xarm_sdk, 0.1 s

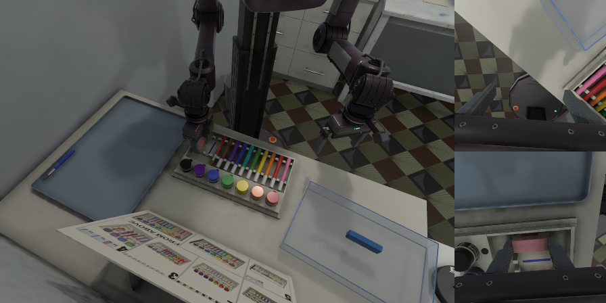R 287 -294 27, 0 0 -100, -81 58 0, 55. L 433 95 98, 0 0 -100, 0 -100 0, 110. Base. Camera 780 -326 670, -56 14 -82, 22 98 2
right.set_servo_cartesian([286.6, -294.1, 27.0, 179.9, -0.1, -125.8])
right.set_gripper_position(424)
left.set_servo_cartesian([433.4, 95.2, 98.4, -179.9, 0.1, 0.0])
left.set_gripper_position(850)
base.move(0.0, 0.0, 0.0)

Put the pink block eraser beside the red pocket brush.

right.set_servo_cartesian([286.6, -293.7, 26.5, 179.9, -0.1, -125.7])
right.set_gripper_position(540)
left.set_servo_cartesian([433.5, 95.1, 98.4, -180.0, 0.1, 0.0])
base.move(0.0, 0.1, 0.0)
